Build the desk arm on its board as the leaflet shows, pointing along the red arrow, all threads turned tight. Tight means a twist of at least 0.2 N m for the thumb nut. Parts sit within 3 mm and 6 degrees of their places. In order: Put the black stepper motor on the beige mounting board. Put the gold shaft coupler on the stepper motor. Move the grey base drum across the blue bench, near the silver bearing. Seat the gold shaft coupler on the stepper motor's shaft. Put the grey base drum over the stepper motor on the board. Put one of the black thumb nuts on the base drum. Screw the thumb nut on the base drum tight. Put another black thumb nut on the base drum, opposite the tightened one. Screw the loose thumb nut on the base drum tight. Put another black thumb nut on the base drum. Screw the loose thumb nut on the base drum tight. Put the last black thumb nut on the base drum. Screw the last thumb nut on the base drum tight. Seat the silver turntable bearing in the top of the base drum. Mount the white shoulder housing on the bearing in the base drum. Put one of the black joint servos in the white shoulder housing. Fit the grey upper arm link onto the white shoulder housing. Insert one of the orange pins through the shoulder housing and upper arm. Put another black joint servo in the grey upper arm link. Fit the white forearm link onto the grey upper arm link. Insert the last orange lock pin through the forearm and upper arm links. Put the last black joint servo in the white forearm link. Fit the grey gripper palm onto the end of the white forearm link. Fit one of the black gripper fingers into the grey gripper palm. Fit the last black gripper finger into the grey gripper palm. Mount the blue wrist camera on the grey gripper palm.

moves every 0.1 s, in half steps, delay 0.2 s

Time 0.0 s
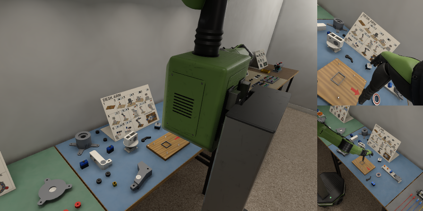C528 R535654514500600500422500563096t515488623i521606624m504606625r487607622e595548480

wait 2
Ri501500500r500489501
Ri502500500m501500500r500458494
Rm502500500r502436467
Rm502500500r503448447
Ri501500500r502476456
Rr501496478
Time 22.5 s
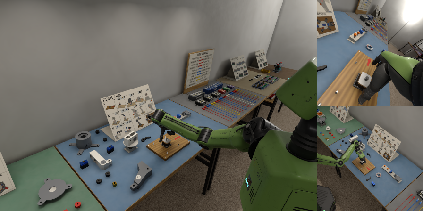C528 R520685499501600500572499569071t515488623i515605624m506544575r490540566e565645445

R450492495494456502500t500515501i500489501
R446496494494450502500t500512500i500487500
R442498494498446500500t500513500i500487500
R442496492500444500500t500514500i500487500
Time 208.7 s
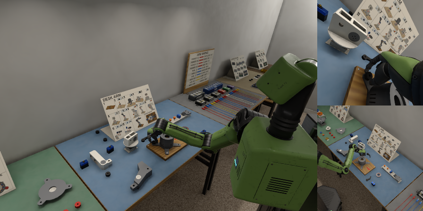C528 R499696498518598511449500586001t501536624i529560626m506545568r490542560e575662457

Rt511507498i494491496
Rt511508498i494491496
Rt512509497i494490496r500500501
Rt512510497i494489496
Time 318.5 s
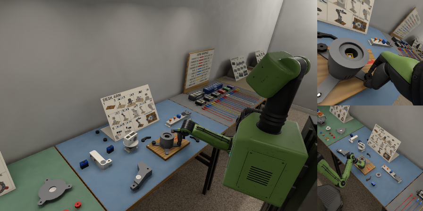C528 R540696499500600500500500600016t517525625i515566626m507545569r490543561e611666456

Rt485508500i514493500
Rt491509499i508492499
Rt501511499i500490498
Rt509512499i494488497
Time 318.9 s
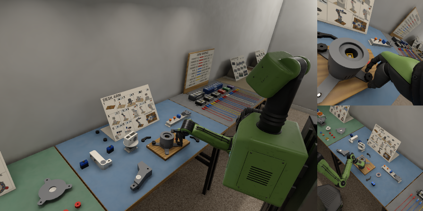C528 R540696499500600500500500600010t501529625i530562626m507545569r490543561e611666456

Rt510512499i492488497
Rt511507499i494491497
Rt511507499i494492497
Rt512507498
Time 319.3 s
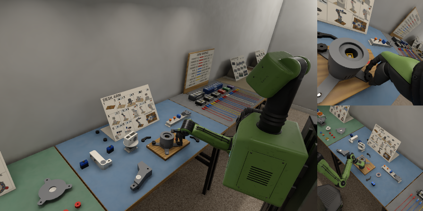C528 R540696499500600500500500600002t502535625i528557626m507545569r490543561e611666456

Rt513508498i494492496
Rt513509497i494491495
Rt513510497i493490496
Rt512512497i494489496
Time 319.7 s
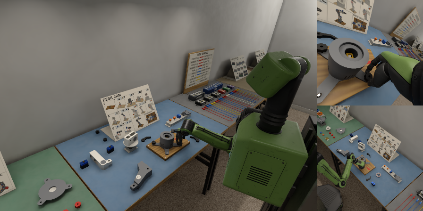C528 R540696499500600500500500600006t505532625i526559626m507545569r490543561e611666456

Rt511513496i496488496
hold
Rt504499500i498502500
Rt502496500i498505500
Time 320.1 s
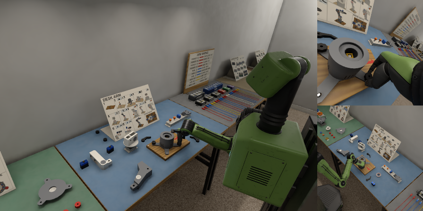C528 R541696499500600500500500600011t514528625i517563626m507545569r490543561e611666456

Rt500496500i500504500
Rt494498500i506502500
Rt487502500i512498500
Rt484507500i514494500
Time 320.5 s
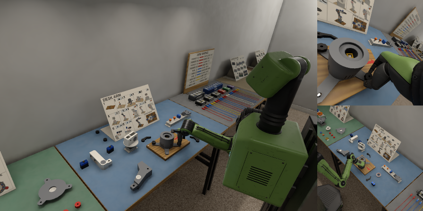C528 R540696499500600500500500600016t516525625i515566626m507545569r490543561e611666456

Rt489509499i511492499
Rt497510499i503491499
Rt506511499i496489498
Rt510512499i493487497
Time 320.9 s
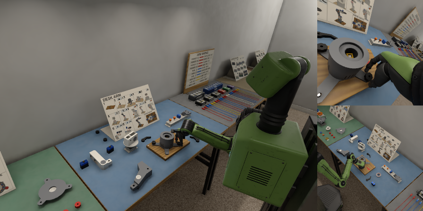C528 R540696499500600500500500600007t500531625i531560626m507545569r490543561e611666456

Rt512508500i494490497
Rt511508499
Rt511508499i493491496
Rt512508498i493491496
Rt513509497i493491495
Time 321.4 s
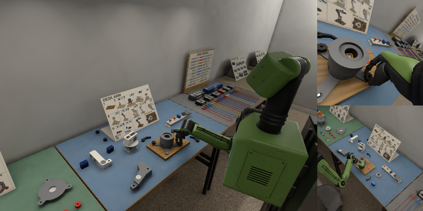C528 R541696499500600500500500600003t503533625i529557626m507545569r490543561e611666456

Rt513510497i493490496
Rt513512497i493489496
Rt512513497
Rt510514496
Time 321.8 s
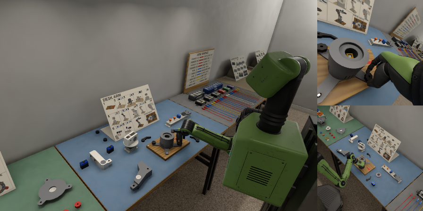C528 R540696499500600500500500600009t507529625i523561626m507545569r490543561e611666456

Rt505500499i498500499
Rt503497499i499503499
Rt501496499i499504499
Rt497498500i503503500
